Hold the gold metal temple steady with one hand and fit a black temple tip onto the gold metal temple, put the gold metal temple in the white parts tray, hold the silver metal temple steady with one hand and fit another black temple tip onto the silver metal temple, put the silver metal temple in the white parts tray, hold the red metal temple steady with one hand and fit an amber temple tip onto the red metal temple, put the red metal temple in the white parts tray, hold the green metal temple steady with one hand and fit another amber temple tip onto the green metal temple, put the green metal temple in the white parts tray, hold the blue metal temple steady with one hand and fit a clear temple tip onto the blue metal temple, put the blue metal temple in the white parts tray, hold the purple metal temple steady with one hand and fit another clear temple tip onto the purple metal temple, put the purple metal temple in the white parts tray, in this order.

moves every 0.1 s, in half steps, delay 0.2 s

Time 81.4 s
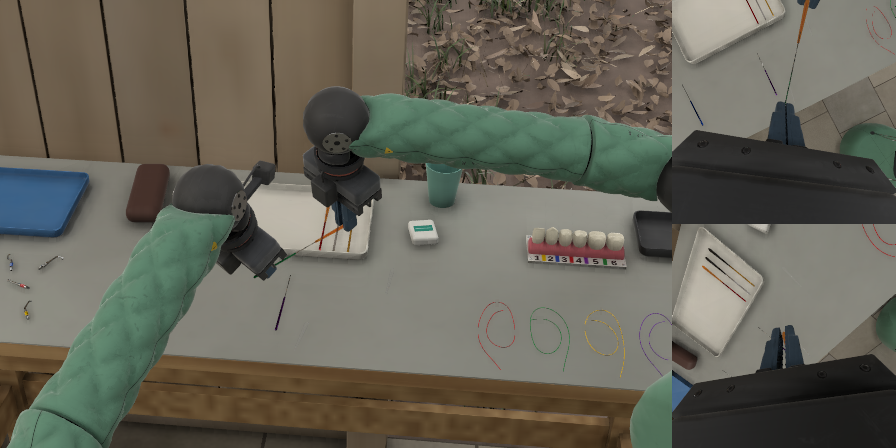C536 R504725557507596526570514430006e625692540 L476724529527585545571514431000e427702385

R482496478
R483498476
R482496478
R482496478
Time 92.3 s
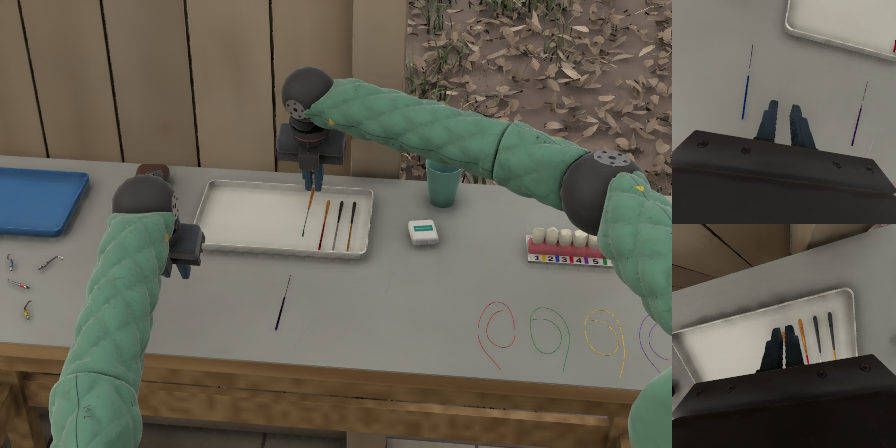C536 R490756625502597523599500489006e593697538 L436750559506589545599499488018e444704407

L469526504
R501498496500500500510 L490522503499498502500
R501496496500500500508
hold
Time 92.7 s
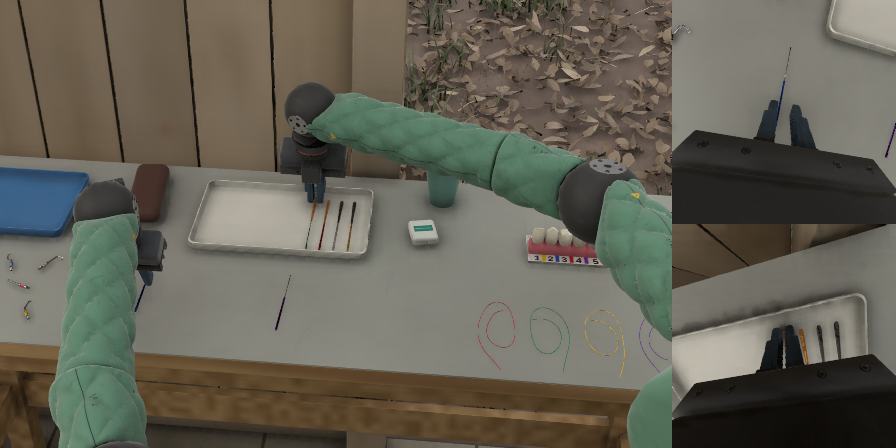C536 R491762626502597523599500489006e593700537 L424756561505590544600500490018e449703411

hold
hold
R500494497
hold
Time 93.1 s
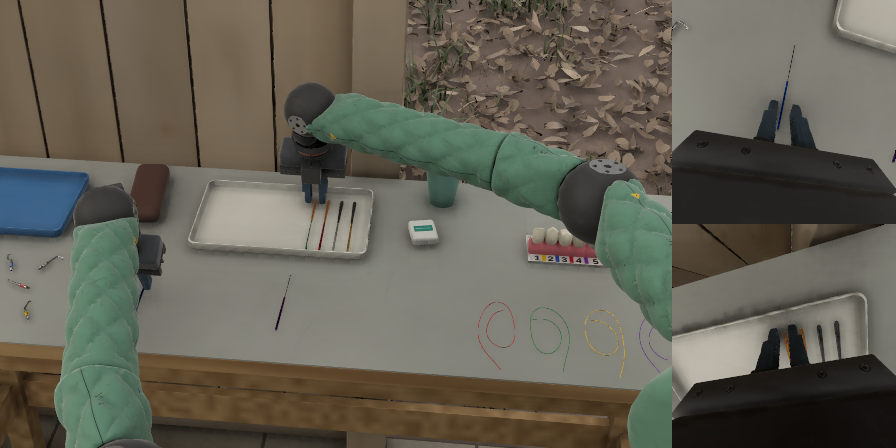C536 R491762626502597523599500489014e593700537 L423757561504590543600500491018e451704412

hold
R501496496
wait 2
R501476496
R502458491
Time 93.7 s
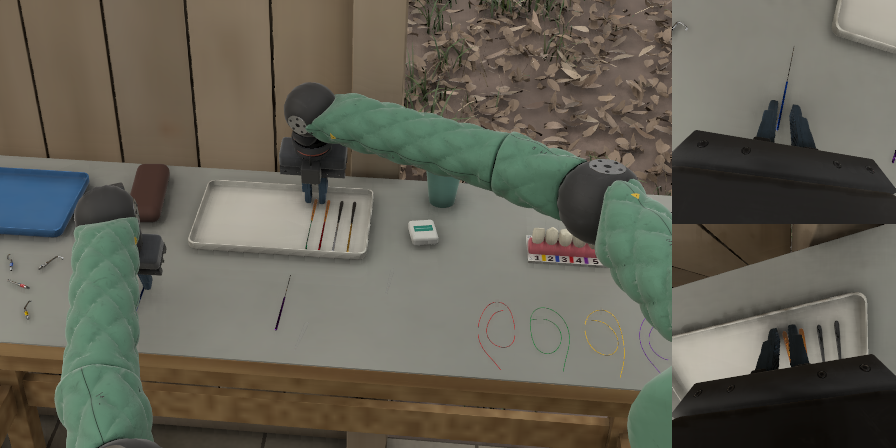C536 R491762626502597523599500489014e593700537 L423757561504590543600500491018e451704413

R501444473
R499448449500502500514
R496464421500504500500
R495486399500506500500
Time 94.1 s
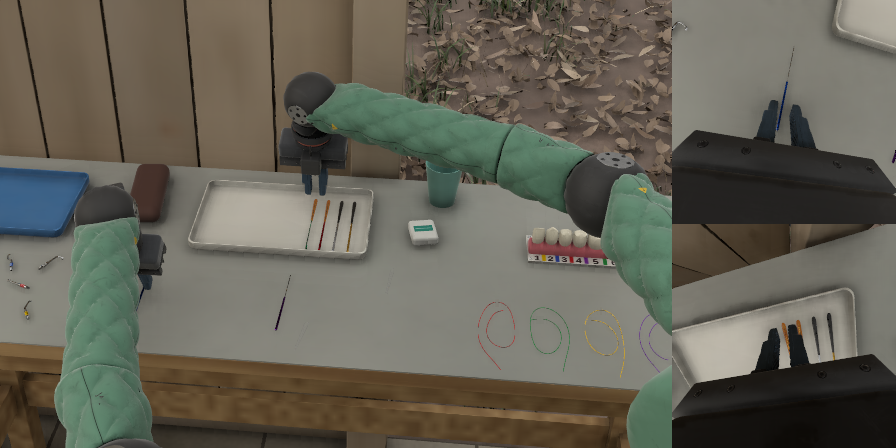C536 R491755623502597524599500489014e595698538 L423757561504590543600500491018e451704412

R496498388500506500500
R496498385500506500500e516510502
R494498381498506499500e513508500
R494498384498506499500
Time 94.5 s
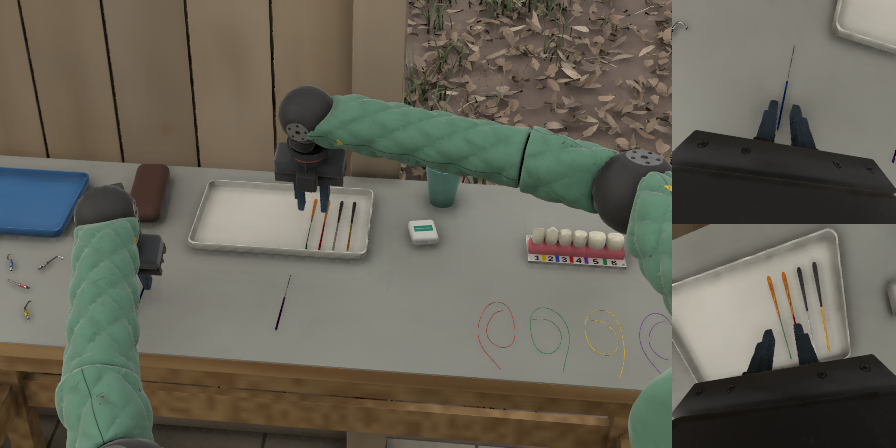C536 R490753603503597524599501485028e605698539 L423757561504590543600500491018e451704413

R494498384500506500500
R496498382500506500500
R496498382498506499500
R494500384498506499500
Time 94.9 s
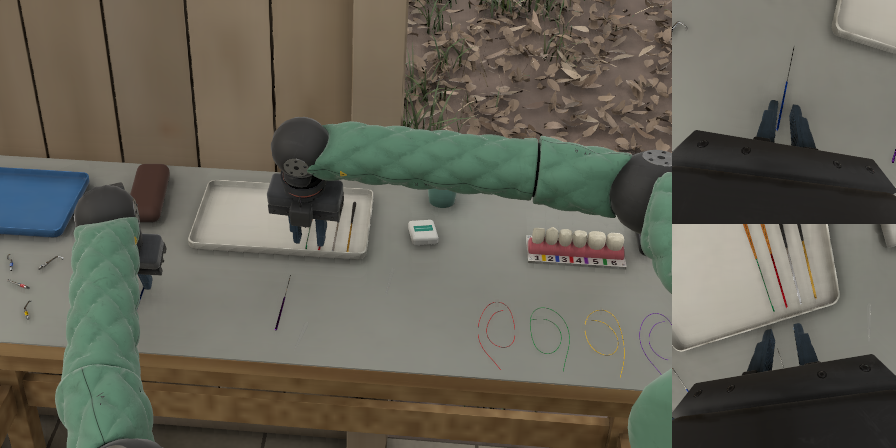C536 R489752580504597525598501481028e611698540 L423757561504590543600500491018e451704413

R493500385498506499500
R495500389500506500500
R497504401500506500500e481510498
R497510419
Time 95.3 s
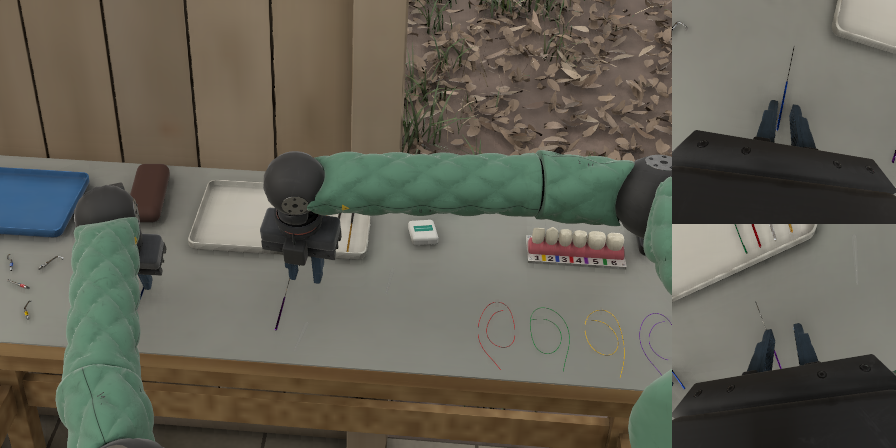C536 R488753557505597525597500477028e612700539 L423757561504590543600500491018e451704413

R500518452498504499500
R500526477
R502520494
hold
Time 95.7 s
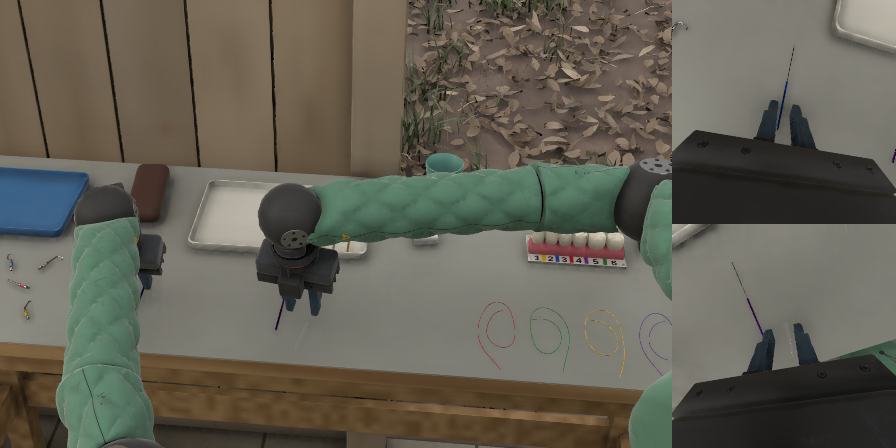C536 R488756544506597525597501474028e611701539 L423757561504590543600500491018e451704413

hold
hold
hold
R500496497
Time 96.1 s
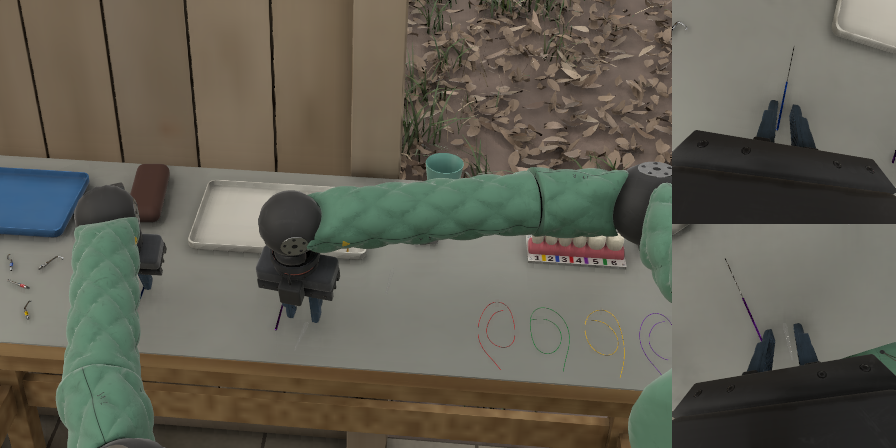C536 R488758544506597524596500474028e611702539 L423757561504590543600500491018e451704413

R500498497500500500492 L502498497
R503510502 L502508504
R507522508 L503520510
R505524509 L504522508
R503518505 L502518501
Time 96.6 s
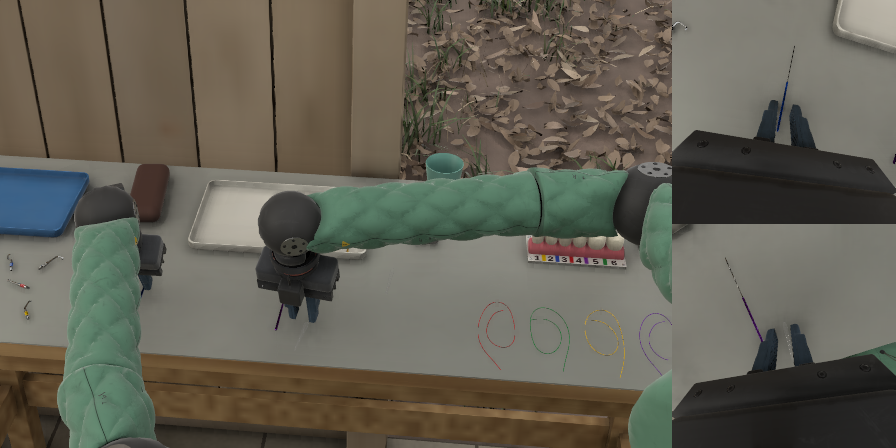C536 R488759544506597524596500474020e611703539 L423758562504590543600500491018e452704414

R500510500 L501508496
R501504498 L501502493
R500500497
L503498492500498500503
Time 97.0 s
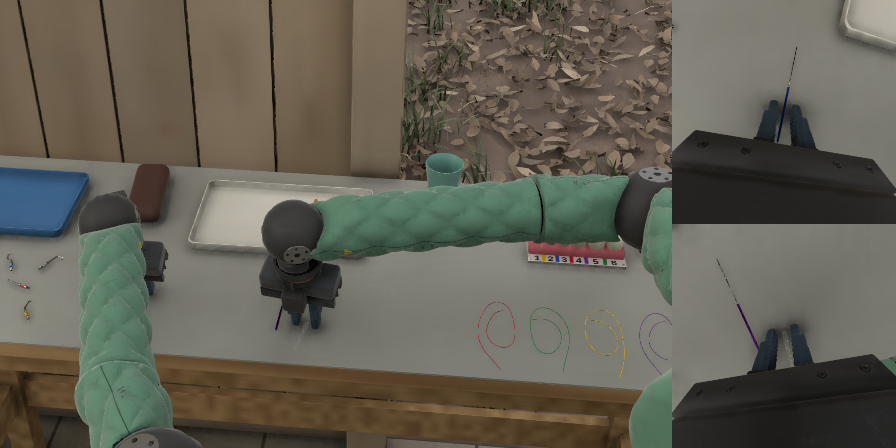C536 R489763546506597524597500474020e612704539 L423763564504590543600500491018e457705417

hold
R501500498500500500480 L503498492500500500482
hold
hold
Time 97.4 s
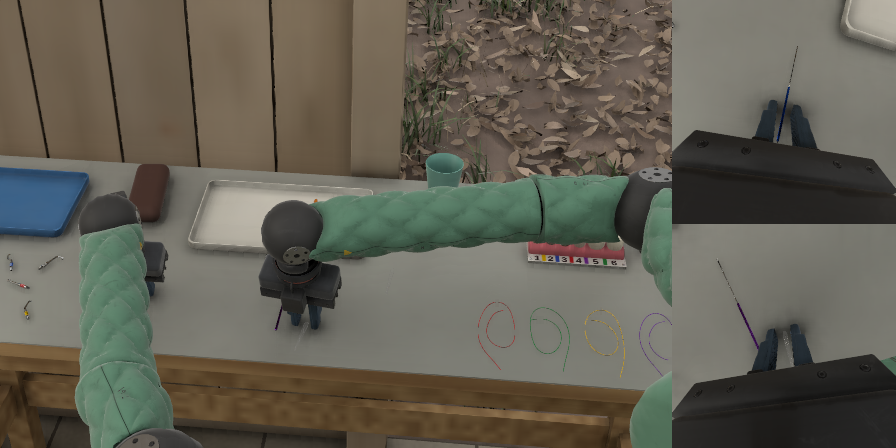C536 R489763546506597524596500474020e612705539 L423763564503590543600500492021e457705417

hold
hold
hold
R500498497 L502496494
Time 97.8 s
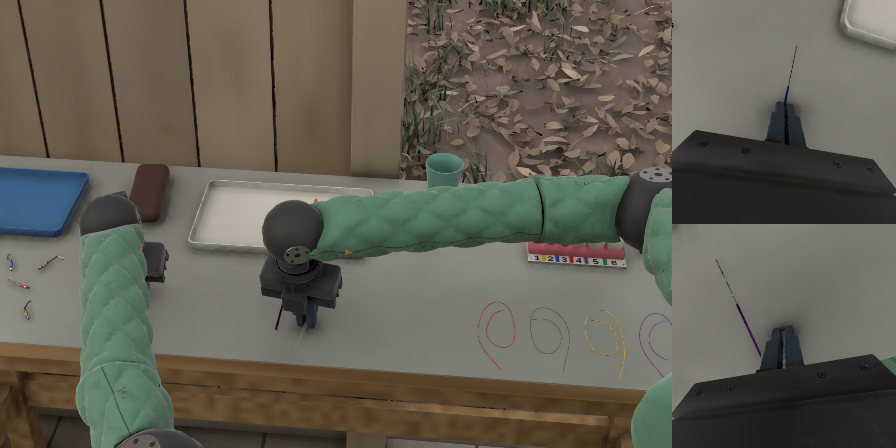C536 R489763546506597524596500474006e612705539 L423763564504590543600500491002e457705417

R500486497502502501500 L502484494
R501470498502504501500 L505468494
R508446503502510501500 L514448488502506501500
R517430508502518504500 L525438481503512502500
R531420522503526505500 L546436470502520504500
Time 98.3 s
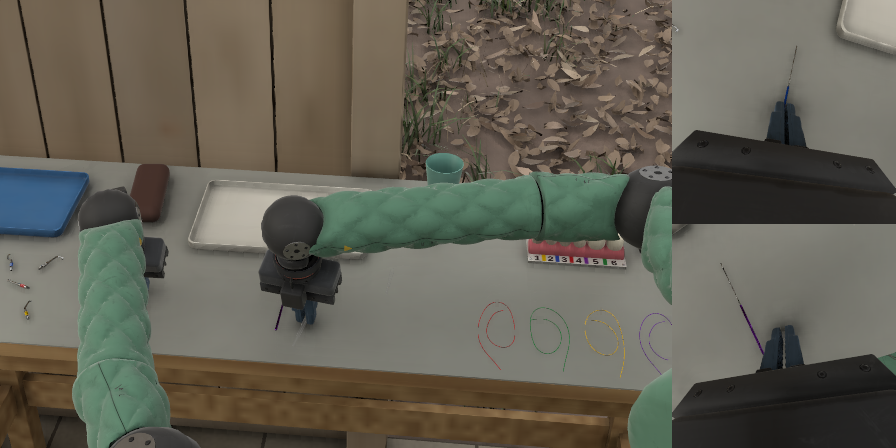C536 R489760546507597525596501472006e612704539 L424760564504590543600500491002e456704417

R546418536504530508500 L570440459502526504500
R554416548504532508500e539474502 L585446453499530504500
R557416550504534508500e544470502 L589448451500530503500
R554420548504532508500 L592448450500530503500
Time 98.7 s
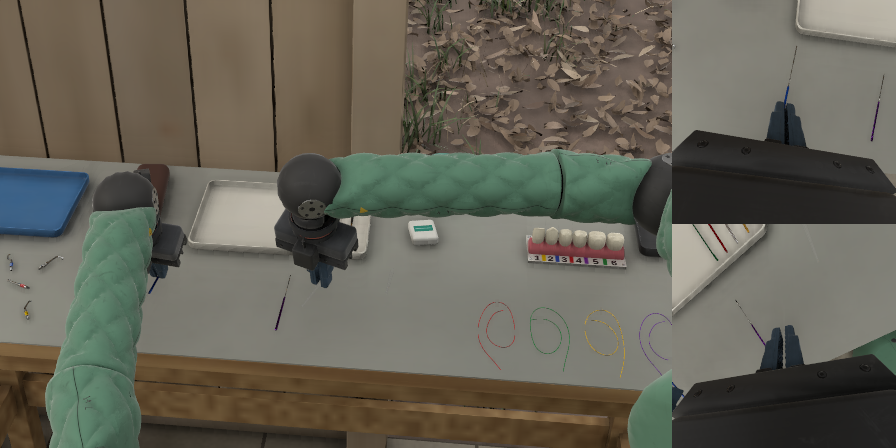C536 R496745552506596525589506455006e618699540 L434749558507590544597504477002e446702408

R552426544505530507500 L592450448502530504500
R543434536505526507500 L592448448502532504500e487506485
R535448527503520505500 L591448449502532504500
R519470515502512501500 L591450449502530504500
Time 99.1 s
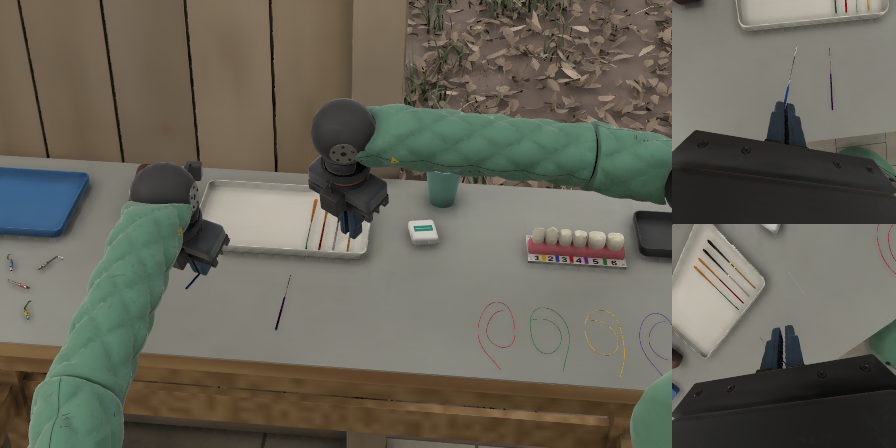C536 R508728563507596527575513435006e629692540 L455737547513590542589508455002e435701397

R506486502 L587452451502528504500
R491496488 L575458457503526502500
R485496480502500501500 L567462463503524502500
R483498479 L551470471503518502500
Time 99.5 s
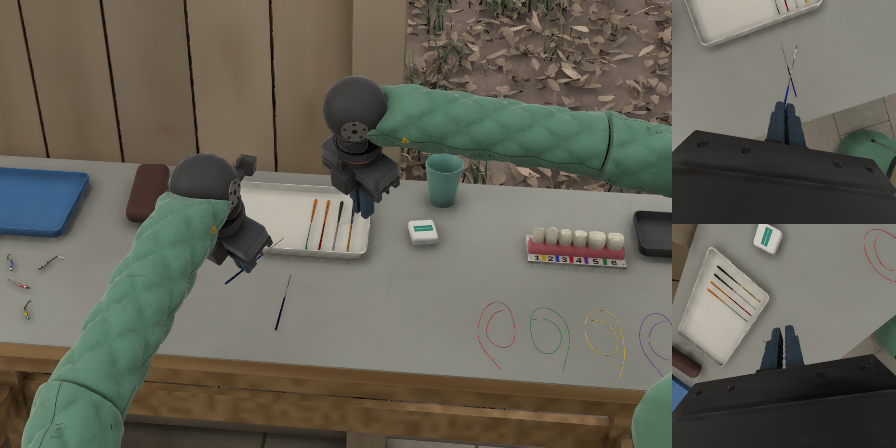C536 R510725565508596527571514431006e631691540 L470729538518589541579512440002e432700394

R488498486 L537476478502512501500
R496496492 L520486488
hold
R500496497 L502498497500502500500
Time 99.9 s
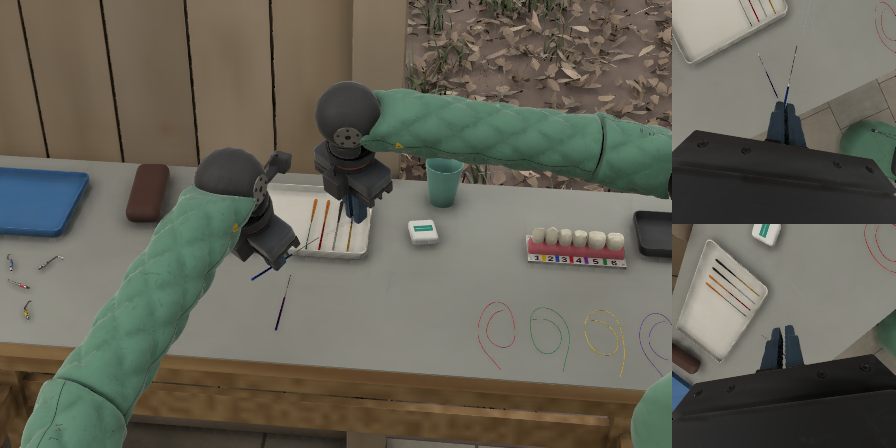C536 R507725562507596528571514431006e629691540 L480724533521589541572514432002e431698392

L500496497
hold
hold
L501496496
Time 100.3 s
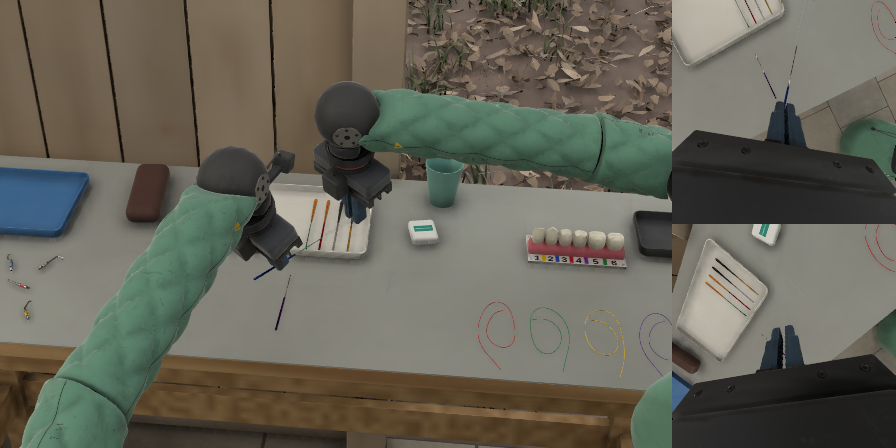C536 R507725562507596527571514431006e628691540 L480724533522589540571514431002e431698392

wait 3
R498496493500498500500
R496496489
R496494489500498500500
R496494492
hold
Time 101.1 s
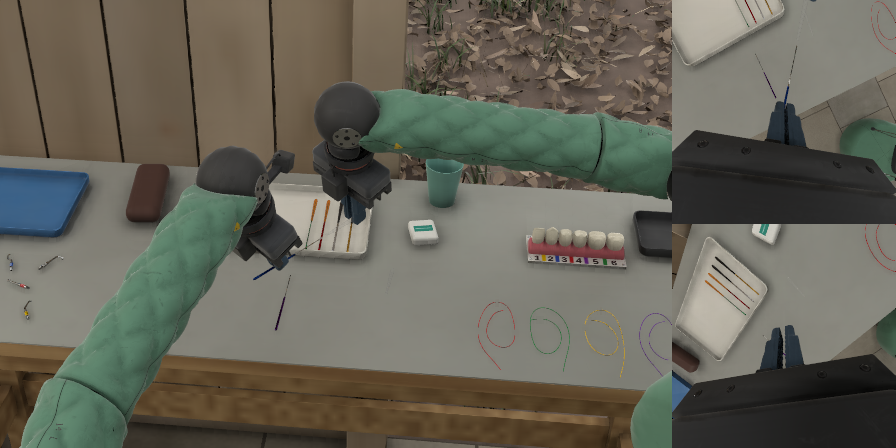C536 R507725561507596527572514432006e628691540 L480724533522589540571514431002e431698392

hold
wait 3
R499498494
R498498493
R496496492
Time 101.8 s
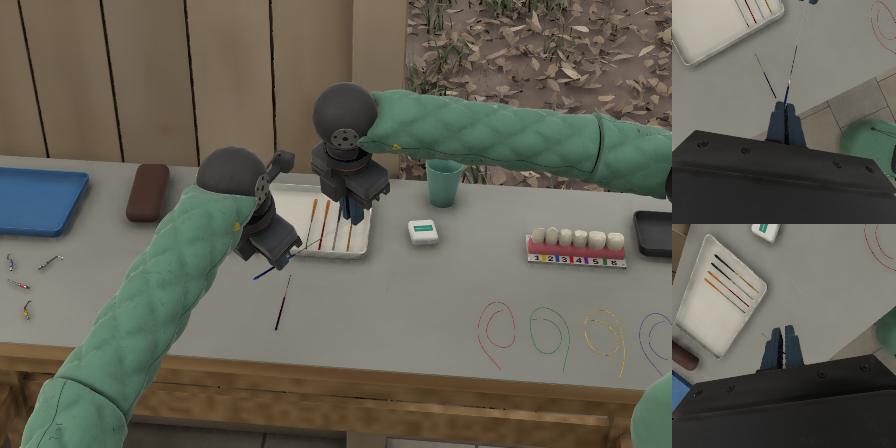C536 R506725560507596527572514432006e628691540 L480724533522589540571514431002e431698392

R493496492
R493496492
hold
hold
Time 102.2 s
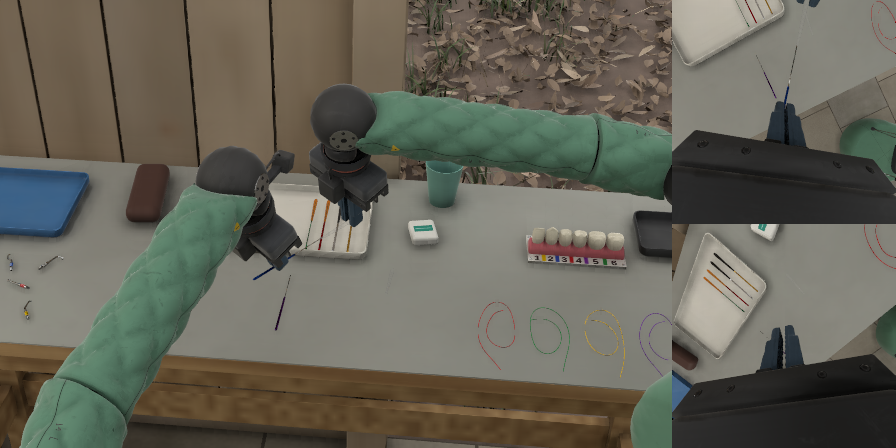C536 R506725560507596528572514432006e627691540 L480724533521589540571514431002e431698392

hold
hold
R503496500
R508496503
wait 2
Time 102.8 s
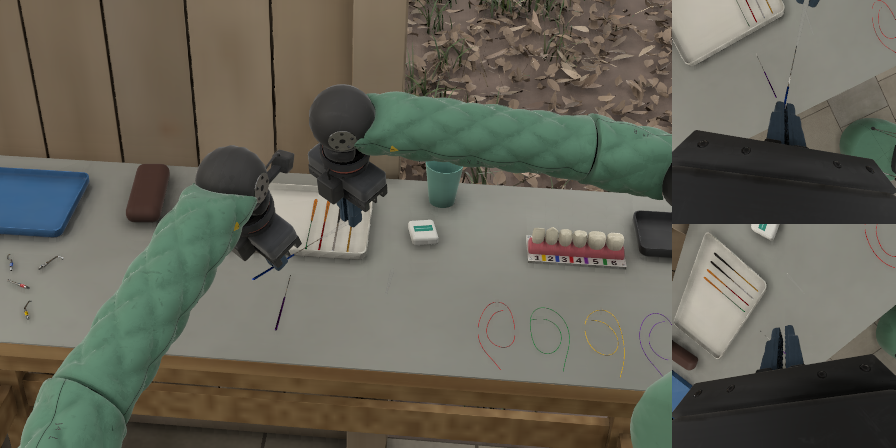C536 R506725560507596527572514432006e627691540 L480724533521589540571514431002e431698392

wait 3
R500496497
R498496496
R495496493
R495496491
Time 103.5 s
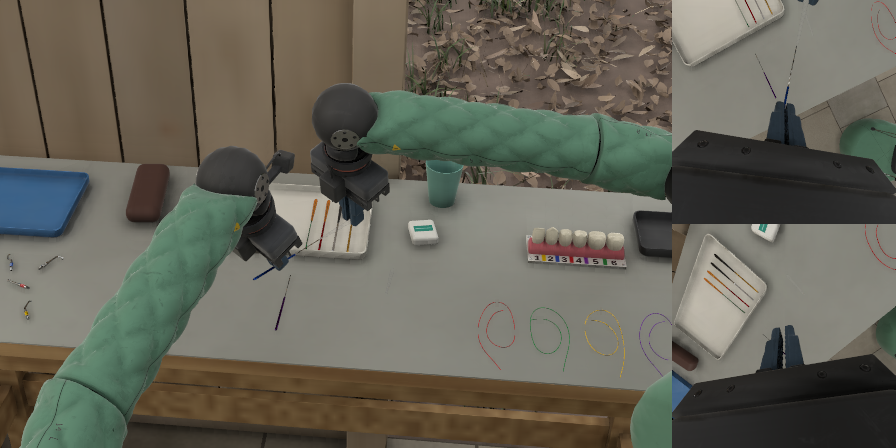C536 R506725560507596527572514432006e628691540 L480724533522589540571514431002e431698392

R496496492
hold
hold
hold
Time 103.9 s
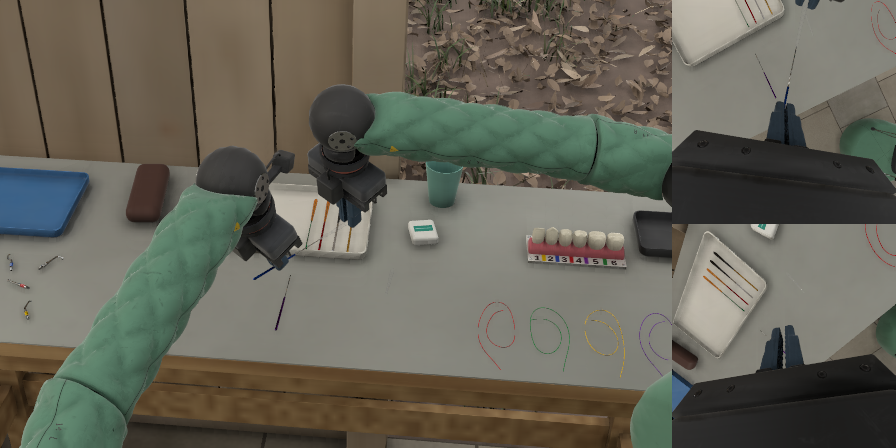C536 R505725559507596527572514432006e627691540 L480724533522589540571514431002e431698392

hold
R496496492
R493496489
R490496487
R490494487
R493494489
hold
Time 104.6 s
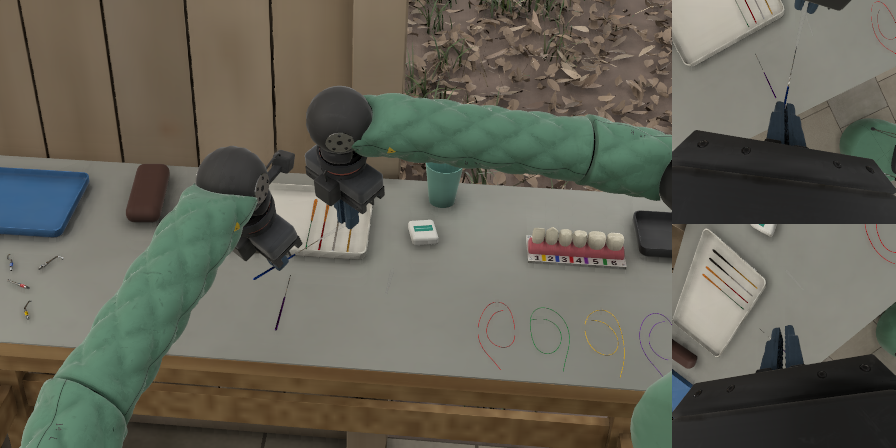C536 R504725558507596527572514432006e625691540 L480724533522589540571514431002e431698392

hold
hold
L500496497500500500511
hold
hold
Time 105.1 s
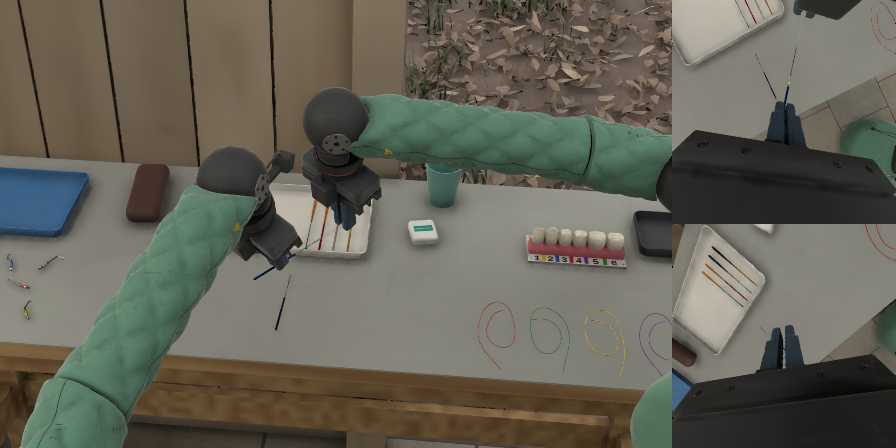C536 R503725557507596527572514432006e624692540 L480724533522589540571514431002e431698392

hold
L493498489507500495500
L480500474515502487500
L472500471518502484500
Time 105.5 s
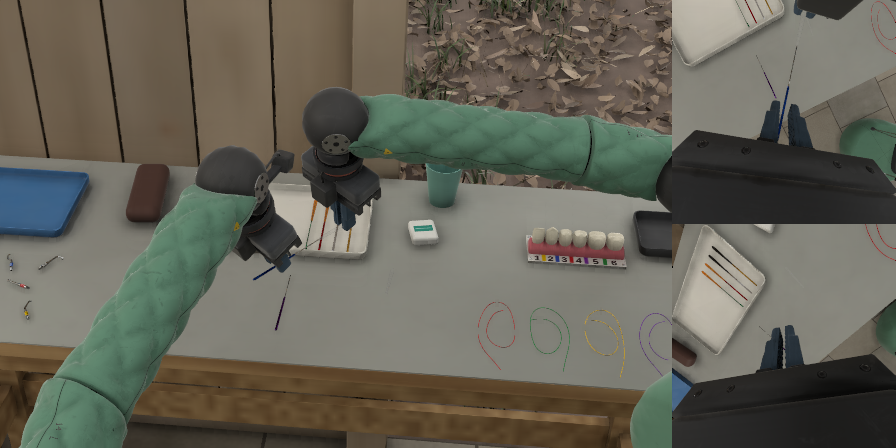C536 R503725557507596527572514432006e624692540 L480724533522589540571514431013e431698392

R498496496 L483498479
hold
R503498500 L506498499
L503498500500500500487
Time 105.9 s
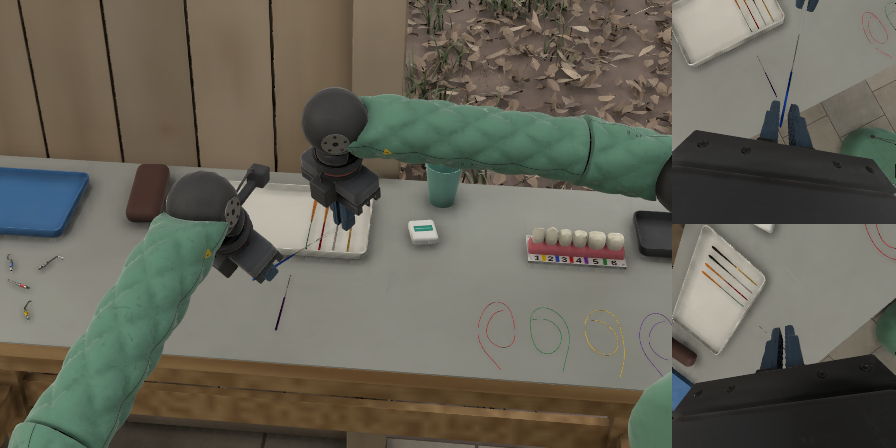C536 R503725557507596527572514432006e625692540 L476724529529583548571514432013e426705384

hold
L498496496
hold
R499496494
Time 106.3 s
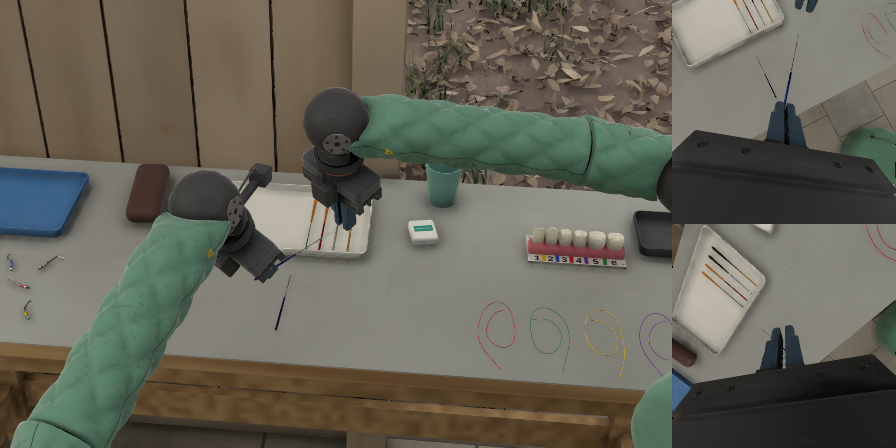C536 R503725557507596527572514432006e625692540 L476724529529583548571514431002e426705384

R493496489
R488496483
R483496479
R482496478
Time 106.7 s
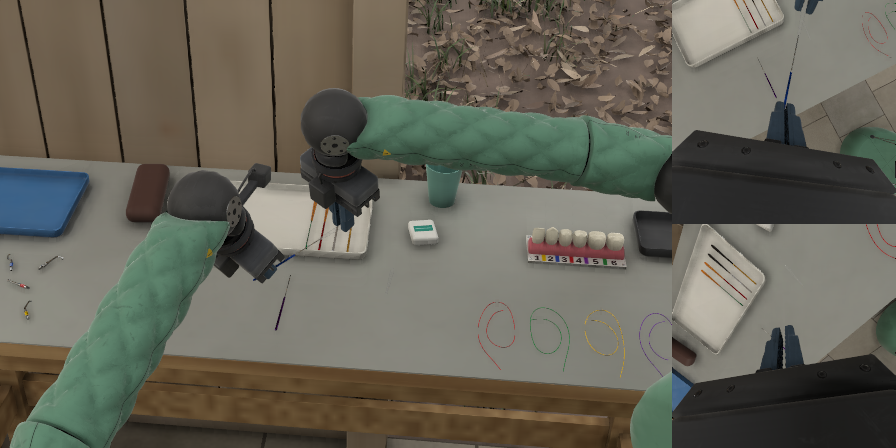C536 R502725556507596527572514432006e624692540 L476724529529583548571514431002e426705384

R480496477e469500501
R482496478
R480494474
R480496474
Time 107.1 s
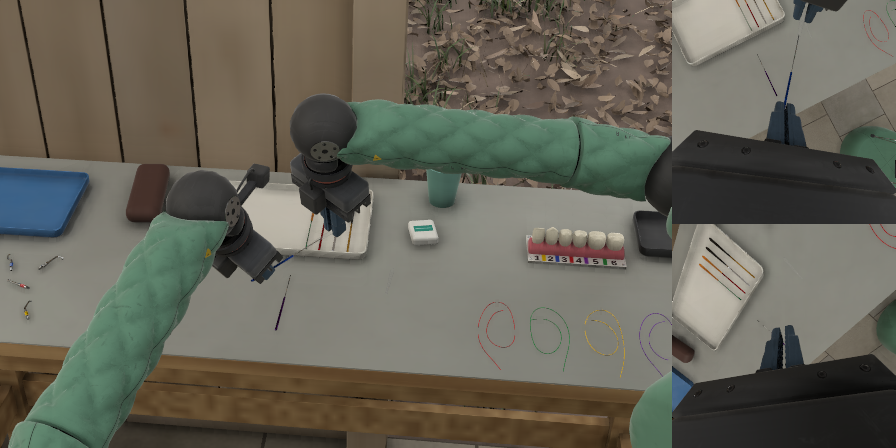C536 R499725553507596528572514432006e621692540 L476724529529583547571514432002e426705384

R484496478
R486496482
hold
R495496491
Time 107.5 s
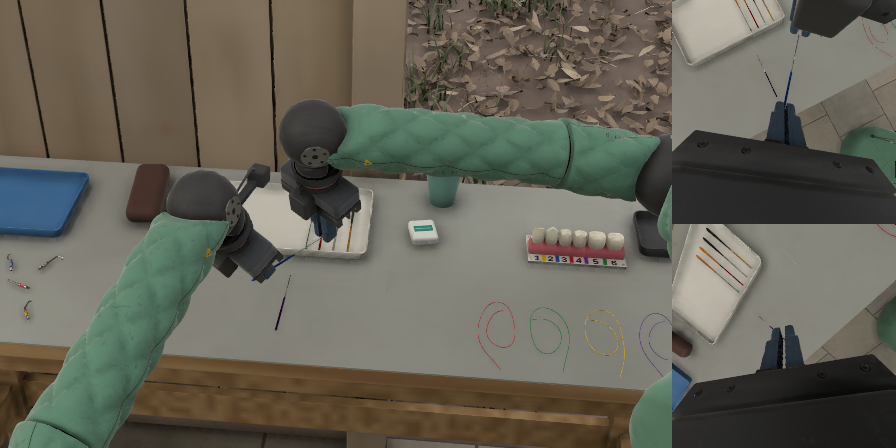C536 R496725550507596528572514432006e617691540 L476724529529583547571514431002e426705384

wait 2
R498496493
R501496496
R502496497
R502498497
R503498500
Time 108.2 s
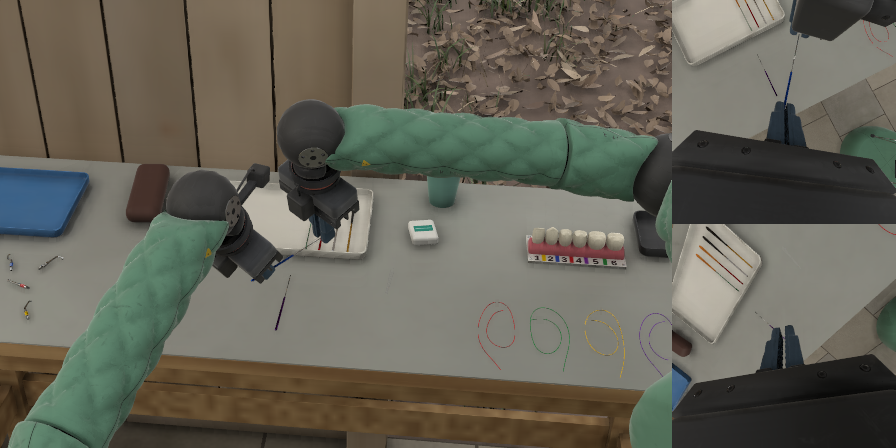C536 R496725550507596528572514432006e617691540 L476724529529583547571514432002e426705384

R503496500
R503496500
hold
hold
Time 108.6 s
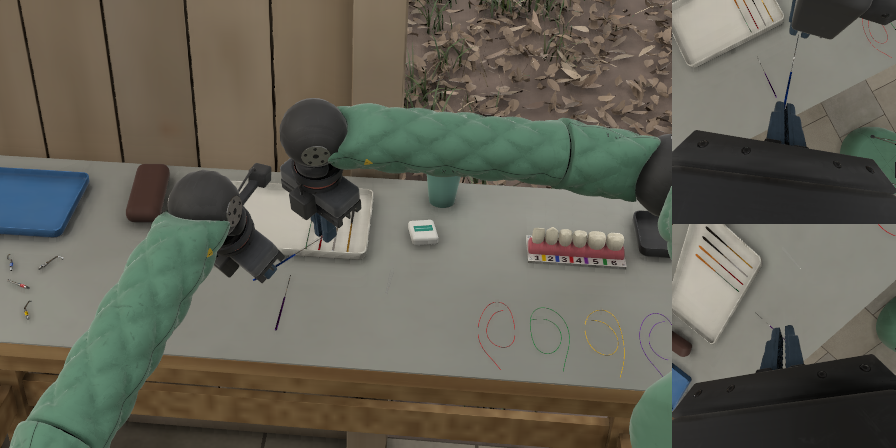C536 R496725550507596527572514432006e617691540 L476724529529583548571514431002e427705384

L498496496500500500516
hold
hold
L502496497
R505500504 L498490493498498499500
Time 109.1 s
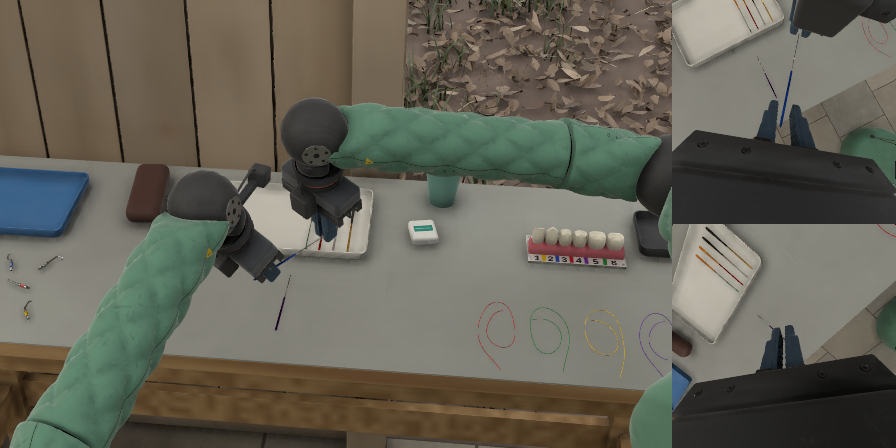C536 R496725550507596527572514432006e618692540 L476724529529583548571514431018e426705384

R512508517 L490478487496494499500
R515516540500498500500 L485482493494486498500
R507522559498494499500 L491508511491478498500
R495526578500486497500 L499540530488472499500
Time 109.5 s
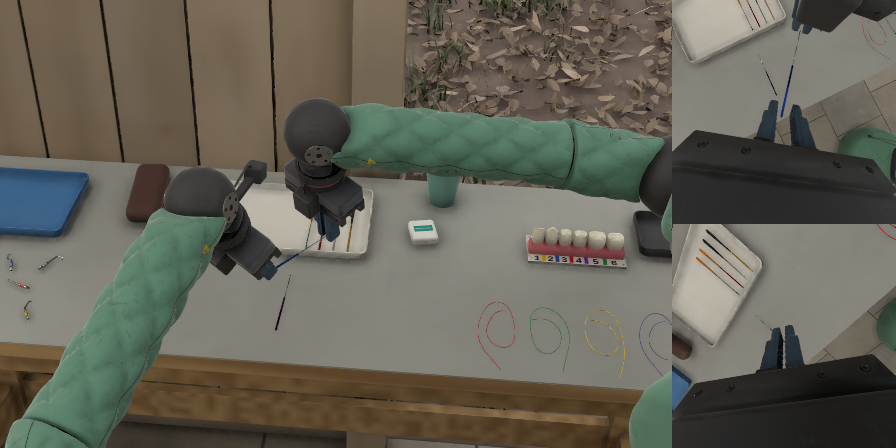C536 R498726553507596527572514432006e619692540 L475722528528584547573512433018e426704384

R484530592498476496500 L507558543487468497500
R479530601499470494500 L509568550487466497500
R480530604498468493500 L513570551488466499500
R479528601499468494500e453506499 L513568548490466500500
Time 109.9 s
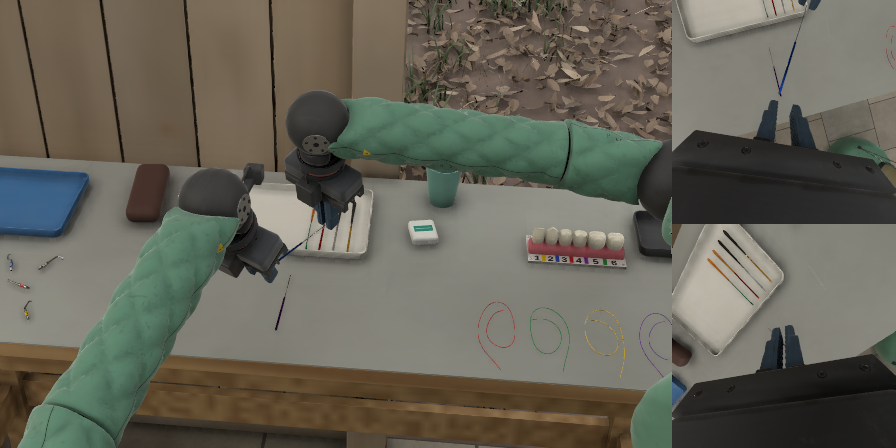C536 R496733570506596526580511441006e619693540 L475731535521587544586506449018e429704389

R479528601499468494500e446504498 L513568545491464498500
R479526601499468494500 L512564543491466498500
R477530604498468496500 L510562539493468499500
R478530602498468496500 L506548528497476500500
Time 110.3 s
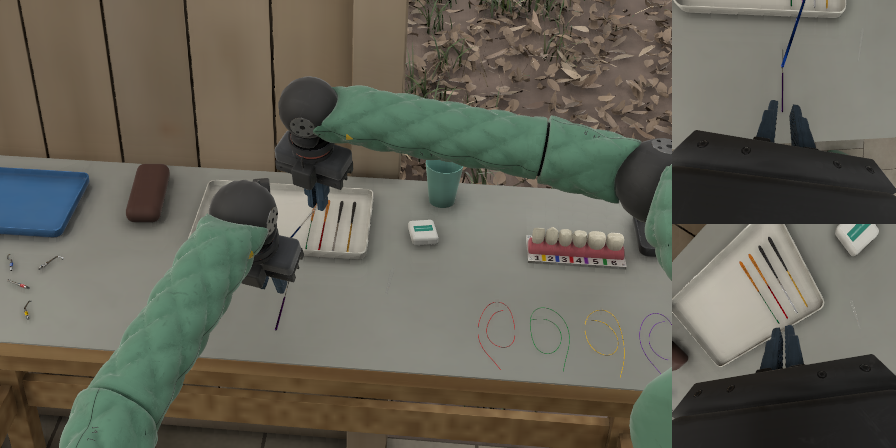C536 R492740592505597525592505461006e612694540 L477746546512590541596501471018e438706399

R477530604499468494500 L504540518497484500500
R478530600501470496500 L499524507500490500500
R480534591502476497500 L502510501
R486544570501484498500
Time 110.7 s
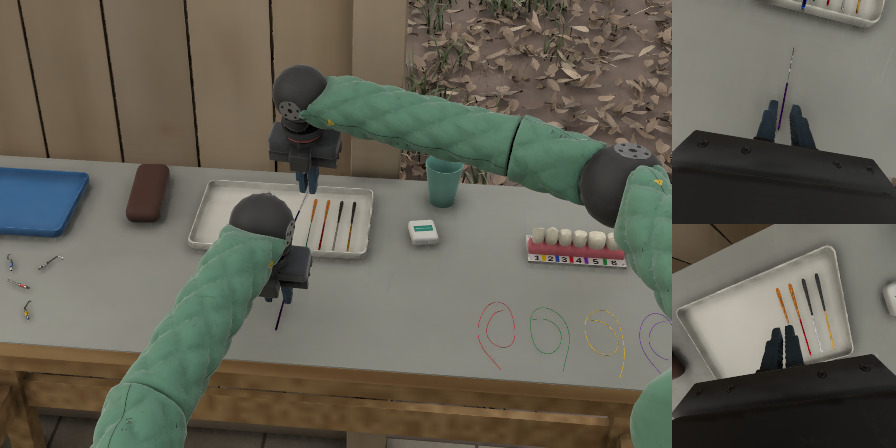C536 R488747613504597523598501481006e600695539 L478757552506592539599500486018e445709406

R490550538
R498550516503498500500
R500540503
R500522497502500501510
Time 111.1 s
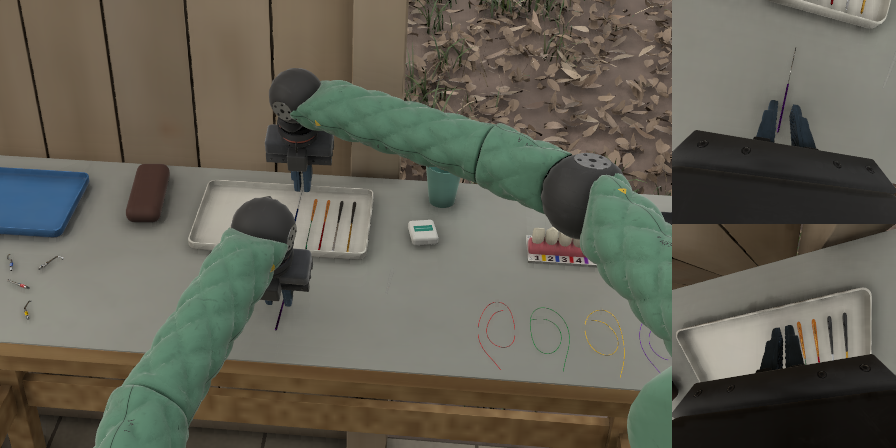C536 R485757626503597523600500491006e587697536 L478758552505591540599500487018e446710406

R499506494500500500508
hold
hold
R501494498
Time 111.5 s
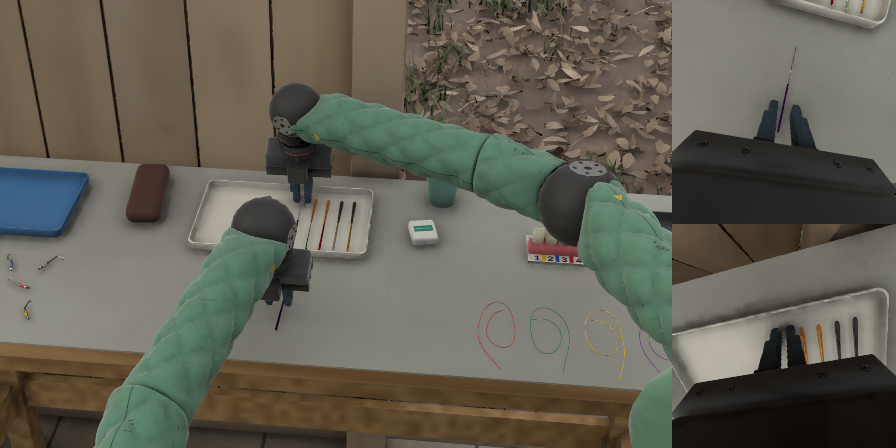C536 R485762626503597524600499491015e586700536 L478758552505591540599500487018e446710406

hold
hold
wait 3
R501476496
R505456491502500501514
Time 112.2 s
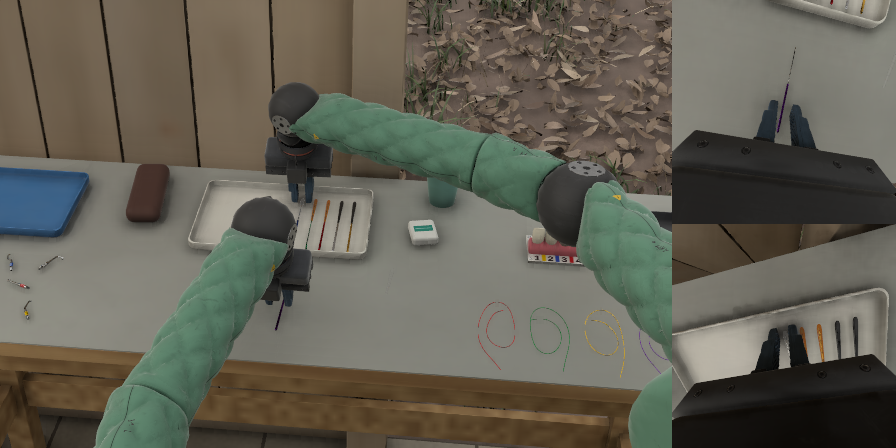C536 R485762626503597524600499491014e585700536 L478758552505591540599500487018e446710406

R517444475
R533450455500502500500
R549468431500504500500
R559486414500506500500
